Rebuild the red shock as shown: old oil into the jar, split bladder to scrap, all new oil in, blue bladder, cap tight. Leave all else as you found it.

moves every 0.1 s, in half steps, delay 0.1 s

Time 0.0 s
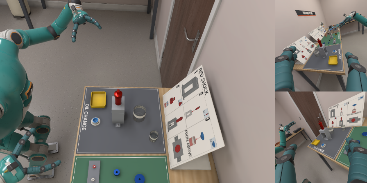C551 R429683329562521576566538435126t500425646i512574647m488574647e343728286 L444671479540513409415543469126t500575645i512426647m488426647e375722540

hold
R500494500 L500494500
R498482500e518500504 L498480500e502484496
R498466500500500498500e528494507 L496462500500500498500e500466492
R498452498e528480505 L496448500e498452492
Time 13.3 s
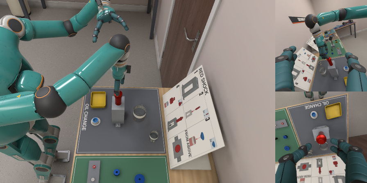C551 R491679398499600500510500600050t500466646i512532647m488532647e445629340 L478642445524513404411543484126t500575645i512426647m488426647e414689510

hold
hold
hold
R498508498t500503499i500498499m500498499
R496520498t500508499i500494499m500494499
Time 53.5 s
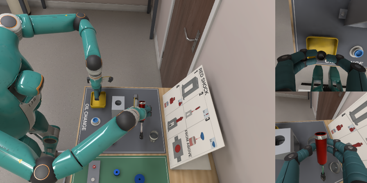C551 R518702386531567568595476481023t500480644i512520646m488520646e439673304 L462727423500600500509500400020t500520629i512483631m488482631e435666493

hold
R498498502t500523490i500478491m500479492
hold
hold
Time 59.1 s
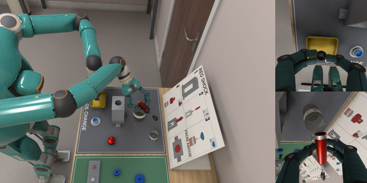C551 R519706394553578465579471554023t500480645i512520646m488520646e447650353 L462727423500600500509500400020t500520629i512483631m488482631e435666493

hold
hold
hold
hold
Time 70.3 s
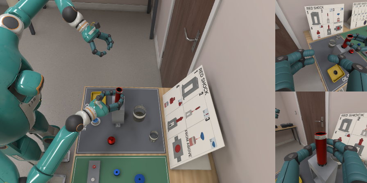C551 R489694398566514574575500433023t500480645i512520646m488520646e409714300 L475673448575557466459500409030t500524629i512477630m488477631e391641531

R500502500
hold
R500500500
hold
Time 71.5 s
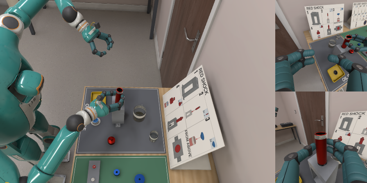C551 R490695399566514574575500433023t500480645i512520646m488520646e409715300 L475673448575557466459500409030t500524629i512477630m488477631e391641531

R502506500
R504504502
R502504502500500498500
R500506500502500496500
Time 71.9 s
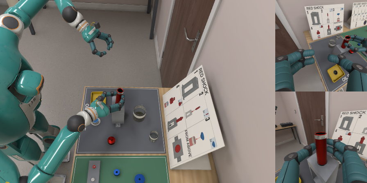C551 R490696399566514574575500433023t500480645i512520646m488520646e409715300 L475673448575557466459500409030t500524629i512477630m488477631e391641531

R498510498506500494500
R496510496510500492500
R494508496510500492500e472522505
R494510496508500492500e474522507
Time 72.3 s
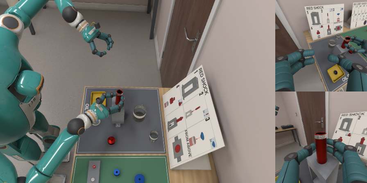C551 R489698398566507574575500433023t500480645i512520646m488520646e406717300 L475673448575557466459500409030t500524629i512477630m488477631e391641531

R496510496508500492500e478518508
R498512498e482514506
R500510500504500498500e488510506
R500506500502500498500e494506504
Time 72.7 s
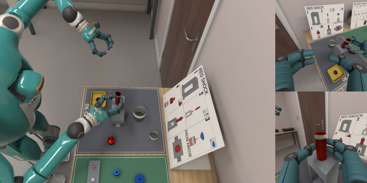C551 R489700398567500575575500433023t500480645i512520646m488520646e400721302 L475672448575557466459500409030t500524629i512477630m488477631e391641531

hold
hold
hold
hold
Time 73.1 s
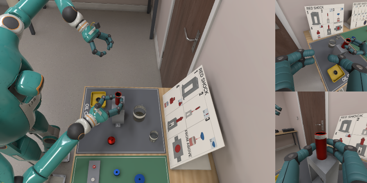C551 R489700398567500575575500433023t500480645i512520646m488520646e400722302 L475673448575557466459500409030t500524629i512477630m488477631e391641531

hold
hold
hold
hold
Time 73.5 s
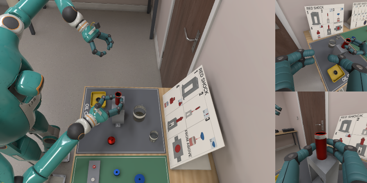C551 R489700398567500575575500433023t500480645i512520646m488520646e400722302 L475673448575557466459500409030t500524629i512477630m488477631e391641531

hold
hold
hold
hold
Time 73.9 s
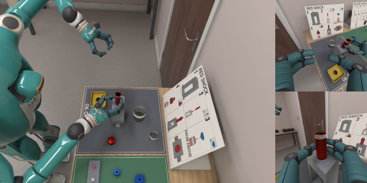C551 R489700398567500575575500433023t500480645i512520646m488520646e400722302 L475673448575557466459500409030t500524629i512477630m488477631e391641531

hold
hold
hold
hold
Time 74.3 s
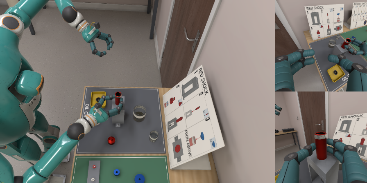C551 R489700398567500575575500433023t500480645i512520646m488520646e400722302 L475673448575557466459500409030t500524629i512477630m488477631e391641531

hold
hold
hold
hold
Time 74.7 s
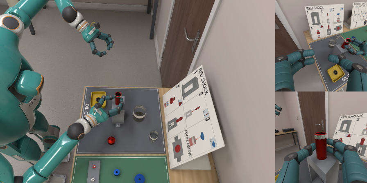C551 R489700398567500575575500433023t500480645i512520646m488520646e400722302 L475673448575557466459500409030t500524629i512477630m488477631e391641531

hold
hold
hold
hold
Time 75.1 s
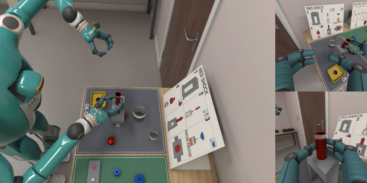C551 R489700398567500575575500433023t500480645i512520646m488520646e400722302 L475673448575557466459500409030t500524629i512477630m488477631e391641531

hold
hold
hold
hold
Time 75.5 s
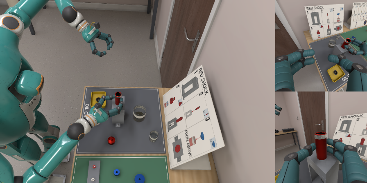C551 R489700398567500575575500433023t500480645i512520646m488520646e400722302 L475673448575557466459500409030t500524629i512477630m488477631e391641531

hold
Rt500515495i500486495m500486495
Rt500504499i500497499m500496499
Rt500499500i500501500m500501500
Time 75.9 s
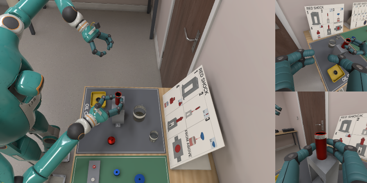C551 R489700398567500575575500433023t500479645i512520646m488520646e400722302 L475673448575557466459500409030t500524629i512477630m488477631e391641531

Rt500498500i500503500m500502500
Rt500497500i500503500m500503500
Rt500495500i500505500m500505500
Rt500490500i500509500m500510500
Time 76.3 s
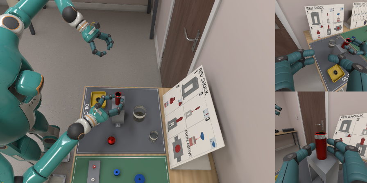C551 R489701398566500575575500434029t500476645i512523646m488523646e400722302 L475673448575557466459500409030t500524629i512477630m488477631e391641531

hold
Ri500506500
hold
hold
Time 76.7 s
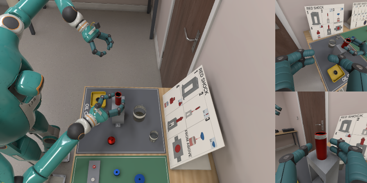C551 R489700398567500575575500433047t500467645i512531646m488532646e400722302 L475673448575557466459500409030t500524629i512477630m488477631e391641531

hold
hold
hold
R498500498
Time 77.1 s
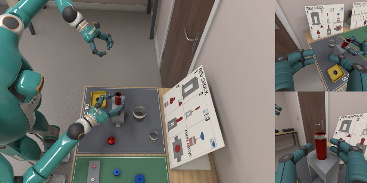C551 R489700398567500575575500433048t500467645i512532646m488532646e400722302 L475673448575557466459500409030t500524629i512477630m488477631e391641531

R494500494
R488500486
R477500471
R471502457498502502500t500499500i500502500m500501500
